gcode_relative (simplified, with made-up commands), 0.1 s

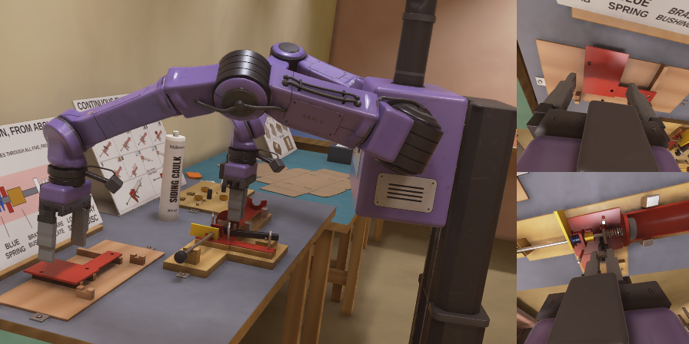R 374 -71 79, 0 0 -100, -19 -98 0, 16. L 652 246 62, 0 0 -100, -19 -98 0, 94. Base. Camera 227 1367 492, 7 -98 -21, -99 -10 12

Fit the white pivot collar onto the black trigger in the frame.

T1 G91 G1 X0.5 Y-0.2 Z-1.6 A0.0 B0.0 C0.0 S12.2
